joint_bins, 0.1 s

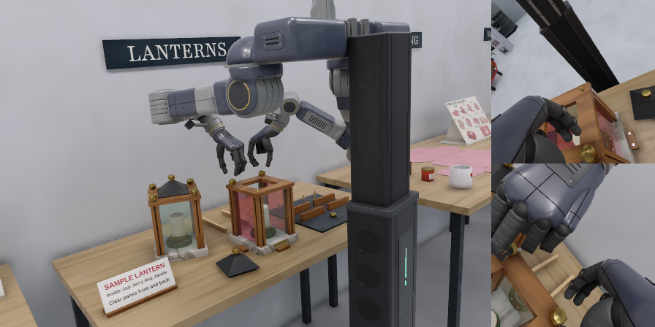R joints 66 35 -86 129 23 -91 29, 399 -150 257, 0 1 -100, 98 21 0, 33, tips 15 22 125, 24 70 125, 6 71 126, -10 40 66, -21 39 59. L joints 1 84 -95 56 120 -100 -117, 422 -21 257, 0 0 -100, 99 14 0, 33, tips 15 -23 124, 23 -71 125, 6 -71 125, -10 -40 66, -21 -39 59. Torso joints 693. Base. Camera -525 884 591, 68 -70 -23, -73 -68 -8

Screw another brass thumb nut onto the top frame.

127 129 130 129 129 126 128 88 128 128 128 128 128 128 128 128 128 128 128 128 128 128 128 128 130 126 128 131 128 128 89 128 128 128 128 128 128 128 128 128 128 128 128 128 128 128 129 128 128 128
